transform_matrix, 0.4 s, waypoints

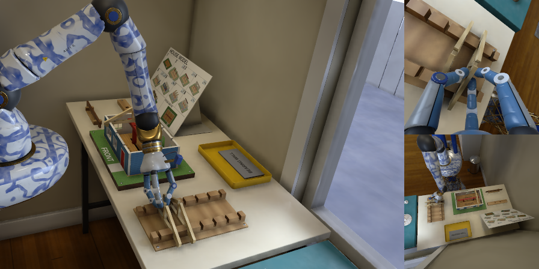R 453 -168 46, 1 -58 -81, -100 0 -1, 12, tips 0 -15 147, 11 8 147, -12 8 147. Base. Camera 43 -1010 764, 47 76 -46, 88 -46 13
matrix: -0.006 -1.000 0.007 0.453 -0.814 0.000 -0.581 -0.168 0.581 -0.009 -0.814 0.046; gripper: 0.012; thumb: 0.000 -0.015 0.147; index: 0.011 0.008 0.147; middle: -0.012 0.008 0.147
base: 0.000 0.000 0.000

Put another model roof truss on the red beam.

matrix: -0.006 -1.000 0.007 0.453 -0.814 0.001 -0.581 -0.168 0.581 -0.009 -0.814 0.046; gripper: 0.000; thumb: 0.000 -0.005 0.142; index: -0.001 -0.001 0.140; middle: -0.001 0.001 0.140
